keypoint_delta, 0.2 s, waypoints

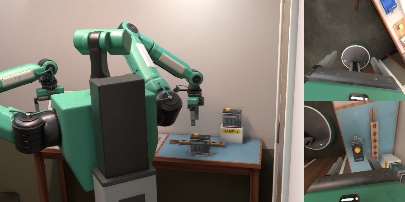R 175 631 1819, 0 100 0, 28 0 96, 77. L -455 526 1671, 0 100 0, 91 0 41, 110. Camera 806, -1 28 96, 100 5 0

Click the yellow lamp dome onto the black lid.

R496487492495499488504500513 L500500500500500500500500500
